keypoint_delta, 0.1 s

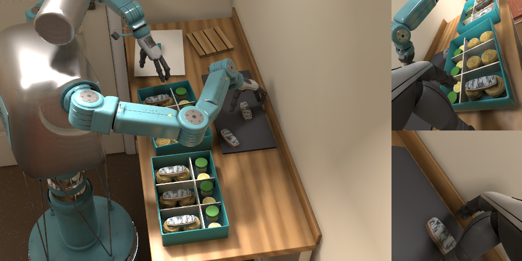R 185 1335 1443, 3 100 -5, 91 0 42, 96, tips 16 -10 124, 21 103 125, 4 103 125. L -152 1268 1544, 0 100 0, -74 1 67, 96, tips 15 11 123, 21 -103 125, 4 -105 125. Base. Camera 1386, 0 71 70, 100 0 0

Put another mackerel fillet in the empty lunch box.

R503499496493500529497500490t499501501i500500500m500500500 L500500500t500500500i500498499m500500500 B500500500
